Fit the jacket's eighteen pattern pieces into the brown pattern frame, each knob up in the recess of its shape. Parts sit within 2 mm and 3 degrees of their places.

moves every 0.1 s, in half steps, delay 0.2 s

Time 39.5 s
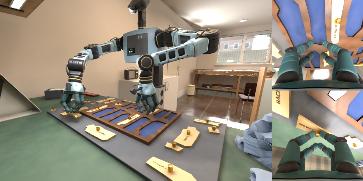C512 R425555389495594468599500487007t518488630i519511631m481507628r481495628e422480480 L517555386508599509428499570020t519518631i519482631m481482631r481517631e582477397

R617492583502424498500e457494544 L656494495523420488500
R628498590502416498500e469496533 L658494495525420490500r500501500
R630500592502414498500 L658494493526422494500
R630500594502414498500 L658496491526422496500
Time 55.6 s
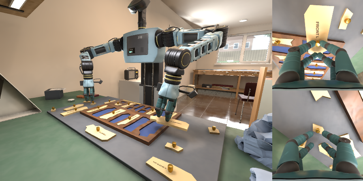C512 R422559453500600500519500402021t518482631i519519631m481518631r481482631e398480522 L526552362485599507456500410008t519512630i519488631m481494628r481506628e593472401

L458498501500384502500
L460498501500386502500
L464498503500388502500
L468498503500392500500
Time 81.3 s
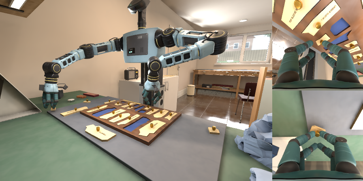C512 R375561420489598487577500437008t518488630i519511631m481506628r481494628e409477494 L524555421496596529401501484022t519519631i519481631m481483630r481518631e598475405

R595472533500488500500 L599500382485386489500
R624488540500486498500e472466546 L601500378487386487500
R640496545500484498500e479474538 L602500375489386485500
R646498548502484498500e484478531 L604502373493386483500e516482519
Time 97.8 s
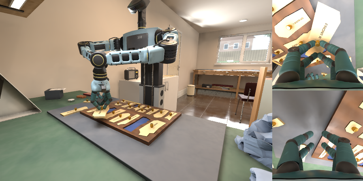C512 R440555449497599490594500466020t518482631i519518631m481518631r481482631e399470510 L458552395494599515405500467008t519512630i519488631m481494628r481506628e536488398

R380516554512540495500 L505508586502576500500
R413526541508528497500 L505518564502556500500
R450524524506516500500 L505532538502534500500
R477514512 L503540518
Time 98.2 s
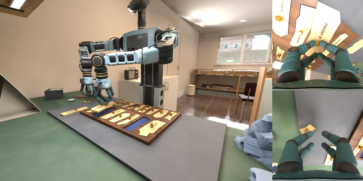C512 R416556459499600498582499443020t518482631i519518631m481518631r481482631e396467526 L458552412503599516402500518008t519512630i519488631m481494628r481506628e533489400

L502534506500506500500
hold
hold
hold
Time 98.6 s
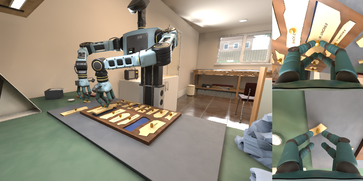C512 R409559462500600500578500437020t518482631i519518631m481518631r481482631e396468529 L459558417506598517405500532008t519512630i519488631m481494628r481506628e531491402

hold
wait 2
R504498500 L504498498
R506498498 L506500498
hold
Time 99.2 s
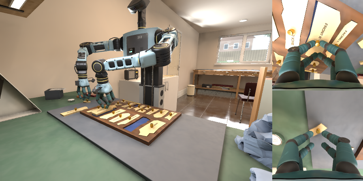C512 R409559462499600500578501437020t518482631i519518631m481518631r481482631e396468528 L459559417506599516405500532008t519512630i519488631m481494628r481506628e531491402

hold
L502498500
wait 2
L502502502498498500500
L500506502494496500500
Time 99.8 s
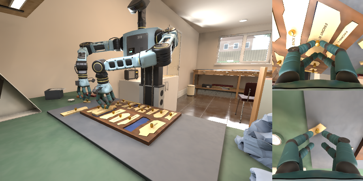C512 R410559462499600500578501437020t518482631i519518631m481518631r481482631e396468528 L459559416506599516405500532008t519512630i519488631m481494628r481506628e531491402

L500510502
L500512500496496500500
L502514500
L502512502
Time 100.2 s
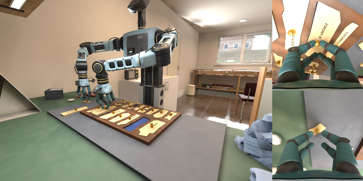C512 R410559462499600500578501437020t518482631i519518631m481518631r481482631e396468528 L459560417505599514405501531008t519512630i519488631m481494628r481506628e531491402

hold
hold
hold
hold
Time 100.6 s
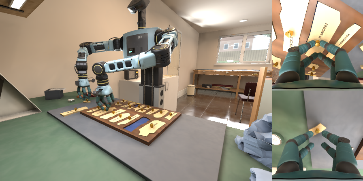C512 R410559462499600500578501437020t518482631i519518631m481518631r481482631e396468528 L459562417505599514405501530008t519512630i519488631m481494628r481506628e531492403

Lt500495498i500508497m500505498r500495498
L504496500t500501500i500501500m500499500r500499500
Lt500502500i500498500m500498500r500502500
L502492500t500504500i500496500m500496500r500504500
L502476500t500504500i500495500m500496500r500505500
L500462502500498500500t500503500
L488460503504488500500t500502500i500498500m500494501r500506501
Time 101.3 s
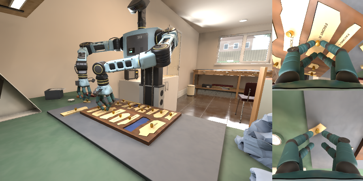C512 R410559462499600500578501437020t518482631i519518631m481518631r481482631e396468528 L459562416505599514405501530012t519514631i519486631m481492629r481508629e531492402

L470468504506472498500i500499500m500494502r500506502
L443480509512450499500t500501500m500494502r500506502
L419488513516428499500i500499500
L403494514518412503500m500497501r500503501
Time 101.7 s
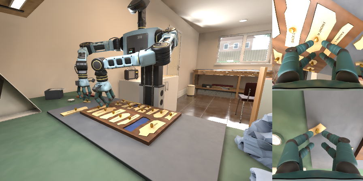C512 R410559462499600500578501437020t518482631i519518631m481518631r481482631e396468528 L457556417505599515403501525019t519517631i519482631m481486629r481514629e530490402

L397496512520406504500
L397496512519404507500
L396496510519402511500
L398496510517402513500
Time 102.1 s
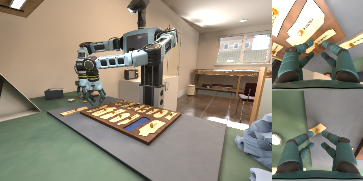C512 R410559462499600500578501437020t518482631i519518631m481518631r481482631e396468528 L442555419496597525402501482020t519518631i519482631m481482631r481518631e521491408

L400498508515402515500
L402498506513404517500
L408500505510408519500
L426510506507424517500
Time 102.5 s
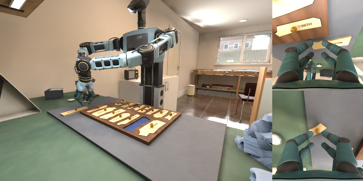C512 R410559462499600500578501437020t518482631i519518631m481518631r481482631e396468528 L425554420477593528425501434021t519518631i519481631m481482631r481518631e513491414

L448522504505444514500
L470522504503466510500
hold
hold
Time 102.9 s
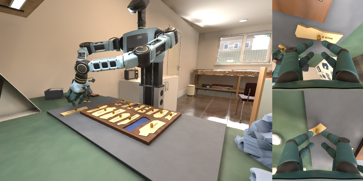C512 R410559462499600500578501437020t518482631i519518631m481518631r481482631e396468528 L411556421459589519460501408021t519518631i519481631m481482631r481518631e509492419

hold
hold
L502512500
L502526498
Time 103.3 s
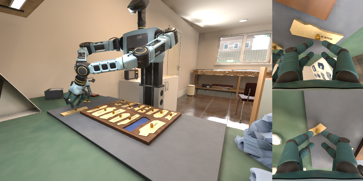C512 R410559462499600500578501437020t518482631i519518631m481518631r481482631e396468528 L409558421456588516467501406021t519518631i519481631m481482631r481518631e508493421

L502528500
L502520500
L504510502
hold
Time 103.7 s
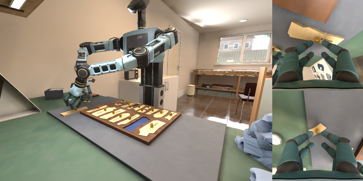C512 R410559462499600500578501437020t518482631i519518631m481518631r481482631e396468528 L409561421456588516467500406021t519518631i519481631m481482631r481518631e507494423

L504500502
hold
hold
Lt500496500i500505500m500505500r500495500
L506498502
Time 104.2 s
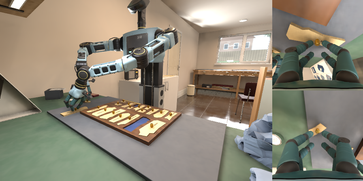C512 R410559462499600500578501437020t518482631i519518631m481518631r481482631e396468528 L409562421456588516467500406021t519518631i519481631m481482631r481518631e507494424

Li500505500m500505500r500495500
Lt500496500i500505500m500505500r500495500
Lt500496500i500504500r500496500
L504498500t500500501i500501500m500501500r500499500
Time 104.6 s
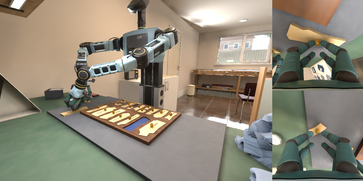C512 R410559462499600500578501437020t518482631i519518631m481518631r481482631e396468528 L409562421456588516467500406012t519514631i519486631m481487631r481514631e507494423

L504494500t500498499i500506498m500505498r500495498
L504486500t500494497i500512495m500510495r500491495
L504466500t500491496i500515493m500513494r500487494
L508446499t500495498i500508497m500505498r500495498
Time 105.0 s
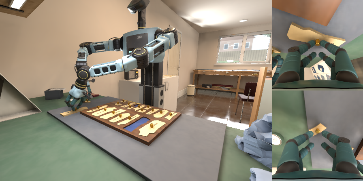C512 R410559462499600500578501437020t518482631i519518631m481518631r481482631e396468528 L409562421456588516467500406010t519513631i519487631m481490630r481510630e507494423

L523438492t500497499i500505498m500501500r500499500
L545442480i500506497m500502499
L581460461t500495498i500508496m500504498r500496498
L614478447t500494497i500510495m500505497r500494497
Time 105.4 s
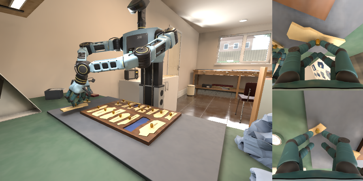C512 R410559462500600500578501437020t518482631i519518631m481518631r481482631e396468528 L411554420456588515467500405009t519513631i519488631m481493629r481507629e510493419

L637492437t500493497i500511495m500507497r500493497
L645496432t500492497i500513495m500508496r500492496
L649498432t500491496i500514494m500510495r500490495
L649498430
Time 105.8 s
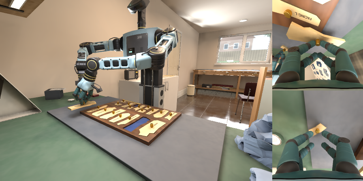C512 R410559462500600500578501437020t518482631i519518631m481518631r481482631e396468528 L428551412455588515468499405008t519512630i519488630m481494629r481506629e526495407

L649500430i500515493
L649500430i500515494
L649500430
L649500430
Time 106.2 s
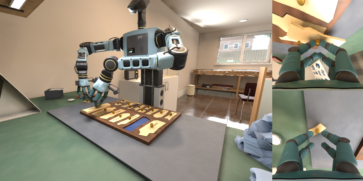C512 R410559462500600500578501437020t518482631i519518631m481518631r481482631e396468528 L451550400455588515468500405008t519512630i519489630m481494629r481506628e549495399

L649500430
L647500430
L645500432
L637500435
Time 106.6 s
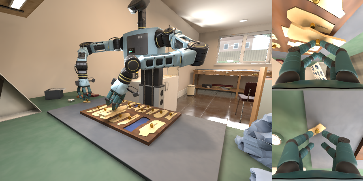C512 R410559462499600500578501437020t518482631i519518631m481518631r481482631e396468528 L475551389455588515467500405008t519512630i519489631m481494629r481506628e570490398

L614506447
L583516461
L548532478t500493498i500513495m500508497r500493497
L523542490t500496499i500508497m500503499r500497499
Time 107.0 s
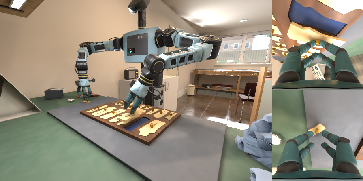C512 R410559462499600500578501437020t518482631i519518631m481518631r481482631e396468528 L495551379455588516467500405008t519512630i519489631m481494629r481506628e586483401

L510534497t500497500i500506498m500501500r500499500
Lt500496499
hold
hold
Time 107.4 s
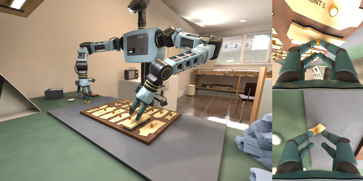C512 R410559462499600501578501437020t518482631i519518631m481518631r481482631e396468528 L499557377456588516467500406009t519513631i519488631m481494629r481507629e588483402

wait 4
L498498502
hold
hold
hold
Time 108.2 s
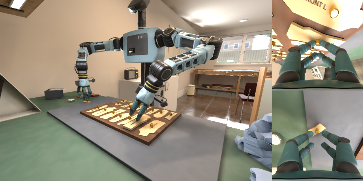C512 R410559462499600501578501437020t518482631i519518631m481518631r481482631e396468528 L499557377456588516467500406009t519513631i519488631m481493629r481507629e588484402

R500514504 L498500504498496502500
R498528504 L498504504498494502500
R498530504 L498508504
R498524504 L500512504
L500512504
